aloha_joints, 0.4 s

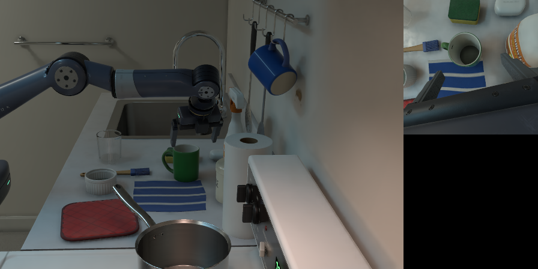R joints 3 73 14 -151 -100 -104, 714 72 141, -11 49 -87, 97 24 1, 110. Torso joints 577. Camera 651 -1252 624, 6 94 -33, 100 -6 2
[0.054, 1.279, 0.252, -2.634, -1.737, -1.816, 1.00, 0.577]

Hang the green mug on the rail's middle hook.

[0.036, 1.227, 0.436, -2.638, -1.612, -1.865, 1.00, 0.577]
